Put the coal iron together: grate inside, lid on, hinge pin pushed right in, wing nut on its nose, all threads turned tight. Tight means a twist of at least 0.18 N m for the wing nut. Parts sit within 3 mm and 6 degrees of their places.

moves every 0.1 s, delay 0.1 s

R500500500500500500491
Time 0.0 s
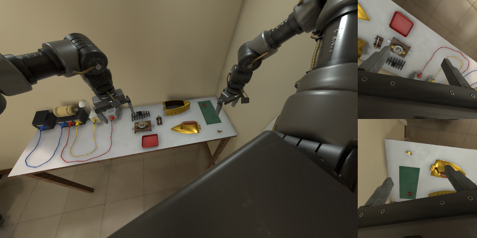C551 R563623365500600500414500449110e587501340 L428609340500600500414500449110e405527285

R494497496500496500500e501499499 L494500491500501500500e488495494
R486492491500490500480e501498498 L485502476500502500500e472488484
R479487486500486500500e498495497 L475503461500503500500e458486475
R475485484500484500490e499496498 L470503452500504500500e452491470
R474485484500483500500e497496499 L468504449500505499500e450496466
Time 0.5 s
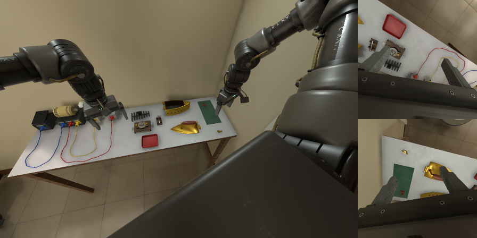C551 R556619361500600500423500437084e587500339 L421610329500600500413500452110e395523279

R475486485500483500489e498499500 L469504449500505499500e453498464
R476488486500484500500e495498501 L470504451499505500500
R477488486499484500490e495499502 L470504452499505500500
R477487485499483500500e493498502 L469504451499505500500e466494459
R476486484500484500491e494499502 L469504450500505500500e470490457
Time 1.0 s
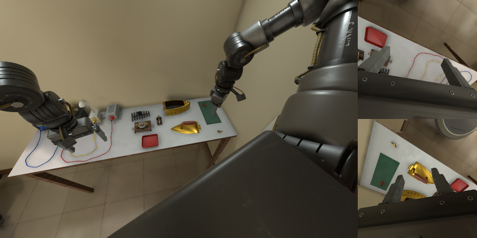C551 R544612354500600500446500416059e585499339 L405612303500600500408500460110e371522260

R476487484500484500500e491498502 L469503449500505500500e471494455
R479488486500486500500e490497502 L470504450499505500500e472501453
R485492491500490500500e492498502 L469504450499504500500e474504450
R493497496500495500500e497499501 L470504452499504500500e476506448
L473504456500504500500e481507450
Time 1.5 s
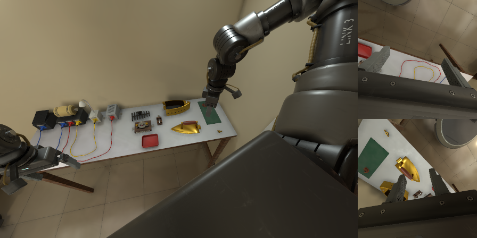C551 R534606347501600500467501406050e581497341 L389614277500600500405500468110e356521235

L478503464500504500500
L485502475
hold
L499500498
hold
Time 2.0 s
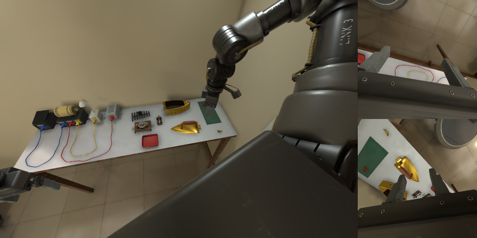C551 R534606348500600500468501405050e581497341 L381615264500600501404501472110e350524217

R501500501
hold
hold
R500498499 L500500500
hold
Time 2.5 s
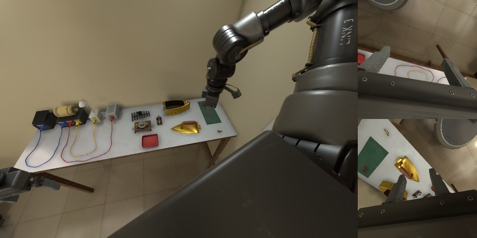C551 R534606348500600500467500405050e581497341 L381615263500600500404500472110e350524216

hold
hold
hold
B500500501
B502500506
B506500514
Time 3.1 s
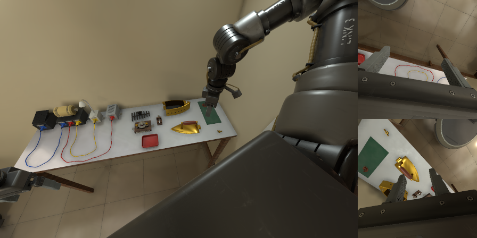C551 R534606347500600500467500405050e581497341 L381615263500600500404500472110e350524216

B511500525
R497501501 L498501500 B515500535
B519501544
R497500501 B522501551
B525501558
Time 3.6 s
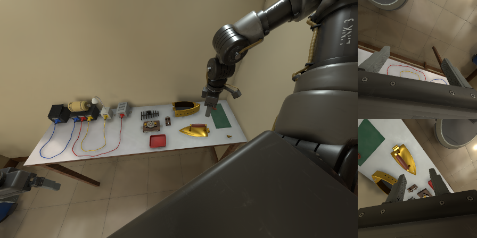C551 R533606347500600500468500405050e580497341 L381615263500600500404500472110e349524216

L499500499 B527502565
R499500500 B530502572
B533502576
B534502578
L499501500 B534503581
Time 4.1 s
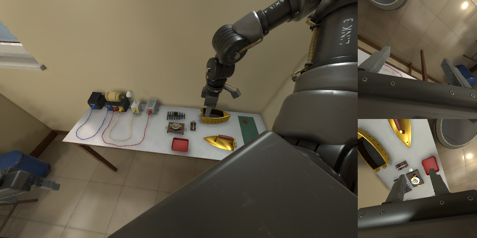C551 R533606348500600500468500405050e580497341 L381615263500600500404500472110e349524216

B535503583
B536503582
B535503580
B533503577
B531503573
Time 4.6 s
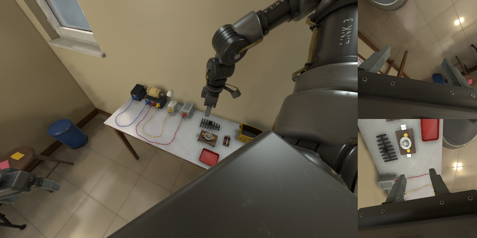C551 R533606347500600500467500405050e580497341 L381615263500600500404500472110e350524216

B529502567
B527502561
L501499499 B524502555
B521502549
B517501539
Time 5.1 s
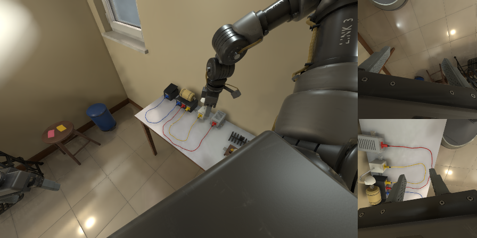C551 R533606347500600500467500405050e580497341 L381615263500600500404500472110e350524216

R502499499 B513501529
L502499500 B509501521
R503499498500500501500 B504501513
R502500499 L502499500 B501501503
B501501495
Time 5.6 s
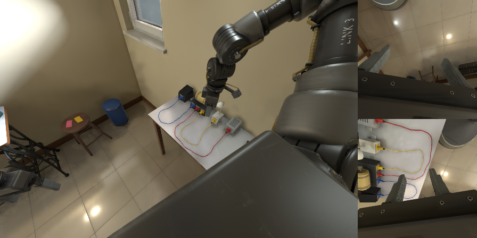C551 R534606347500600500467500405050e581497340 L381615263500600500404501472110e350524216

B503501488
B505501480
R500501501 B506501471
L500500502 B507501463
R502500500 B509500457
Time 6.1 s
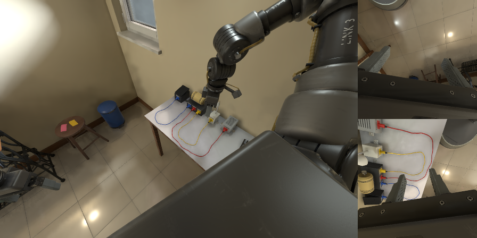C551 R534606347500600500468500405050e582497341 L381615263500600500404500472110e350524216

B510500451
L501500501500501500500 B511500445
B513500438
B514500433
R501500501 B515500427
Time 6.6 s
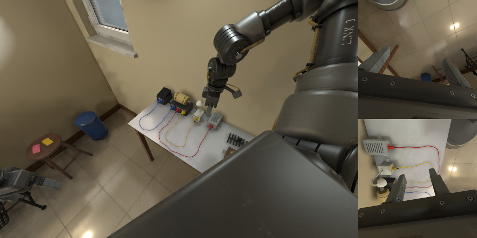C551 R534606347500600500467500405050e582497341 L381615264500600500404500473110e350524217

B516499421
R502500500500501500500 B517499418
B517499415
B517499413
R500500499 L500500500 B518499409
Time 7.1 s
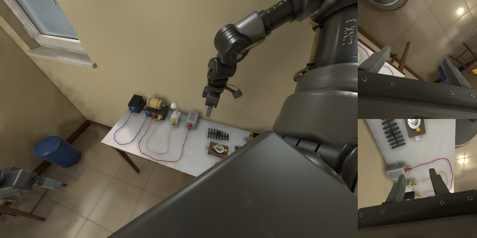C551 R534606347500600500467500406050e582497340 L381615264500600500404500473110e350524217

B519499409
B519499408
B519499408
B519499409
L501499499 B519498409
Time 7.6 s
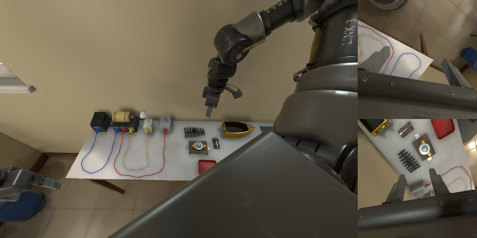C551 R534606347500600500467500406050e582497340 L381615264500600500404501473110e350524217

B518498411
R501500500 B517498416
B517498419
B516499424
B515499428
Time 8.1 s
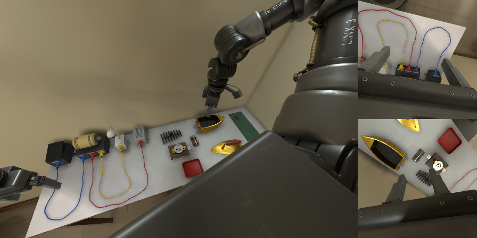C551 R534606347500600500467500406050e582497340 L381615264500600500404500473110e350524217

L500500499 B514499433
B513499439
B512499445
R499500500 L500500499 B510499452
B509499458
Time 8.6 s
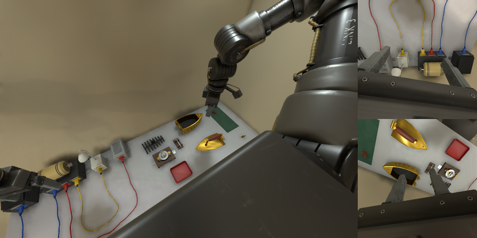C551 R534606347500600500467500406050e582497340 L381615264500600500404500473110e350524217

R499499499 L499500498 B507499466
B506499473
R500499499500499500500 B504499481
B503499488
R499500500 L500500499
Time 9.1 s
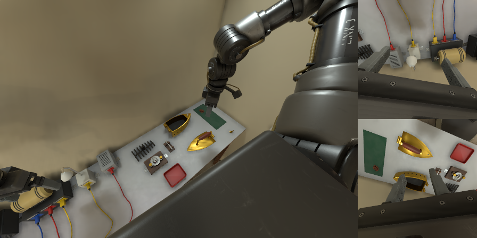C551 R534606347500600500467500406050e582497340 L381615264500600500404500473110e350524216

hold
hold
hold
hold
hold
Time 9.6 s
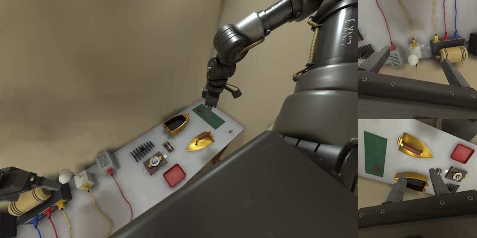C551 R534606347500600500467500405050e582497341 L381615264500600500404500473110e350524217

R500483500 B500500500
R500465500
R500451499
R500448499e517483477
R500454499e515489482
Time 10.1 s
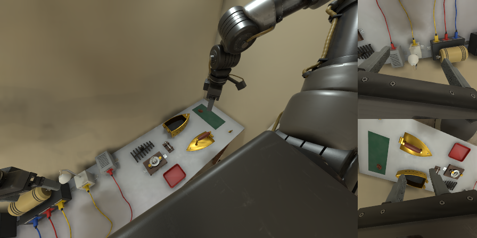C551 R534594347500600500467500405050e585490333 L381615263500600500404500473110e350524216

R500465501
R500481502
hold
R500499500
hold
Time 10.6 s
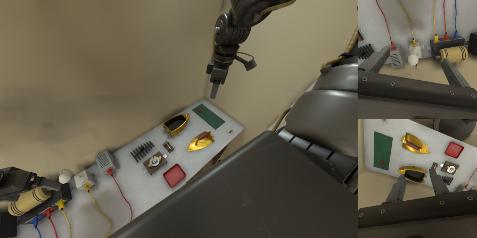C551 R534579347500600500467500405050e589486327 L381616264500600500404500473110e350524216

hold
R501500500
R503500502500501501500
R507500505501502502500
R512501507501503502500e515505495
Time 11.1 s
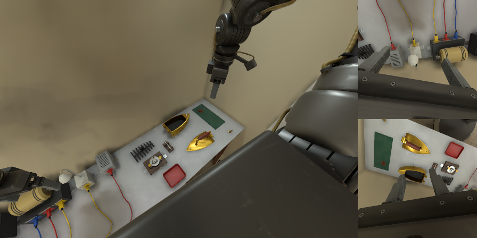C551 R534579348499600500467500406050e590486327 L381616264500600500404500473110e350524216

R516501509501504503500e518505492
R519502510502505504500e522507490
R522503511502506505500e527511490
R525506511501506506500e530515489
R527509511501507506500e532519488
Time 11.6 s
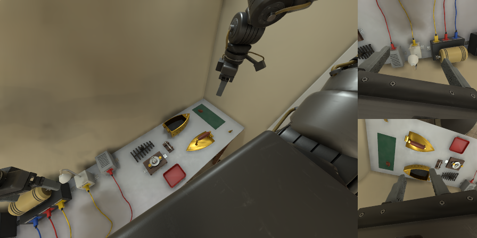C551 R543579353493600503460500408050e601490323 L381615264500600500404501473110e350524216

R528513510501507507500e534524488
R527517508501506507500e534528488
R526522506500505508500e533533489
R523528504499505508500e531538491
R518533503498504509500e530544493
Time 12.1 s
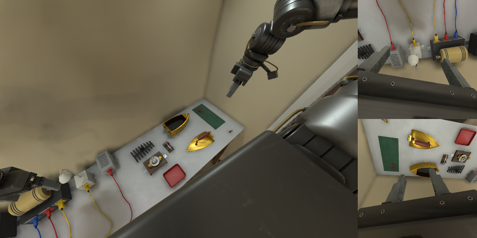C551 R556587357480598505450494414050e618504317 L381615264500600500404501473110e350524216

R511538500498502509500e525548496
R503543497498500509500e520551499
R495546495497498508500e513554505
R486548493497495508500e507556509
R477548491497492507500e500555514
